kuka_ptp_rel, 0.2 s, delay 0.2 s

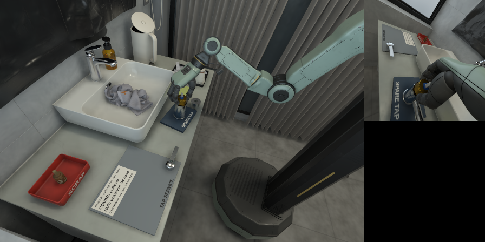R joints -11 16 98 27 -87 -42, 597 202 129, 0 0 -100, 53 85 0, 37, tips 20 27 148, 31 83 150, 8 84 150, -14 52 68. Torso joints 718. Base. Camera 319 791 684, 27 -62 -74, -86 -50 10

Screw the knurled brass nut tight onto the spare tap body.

PTP_REL {A1 -0.66, A2 -0.08, A3 0.65, A4 0.56, A5 -1.10, A6 -1.09}
GRIP(22.0)
SET_thumb({thumb_x 1.5, thumb_y 7.0, thumb_z -3.1})
SET_index({index_x 0.2, index_y -3.3, index_z -0.9})
SET_middle({middle_x 0.1, middle_y -2.9, middle_z -0.9})
SET_base({forward 0.2, left 0.0, turn_left -0.06})
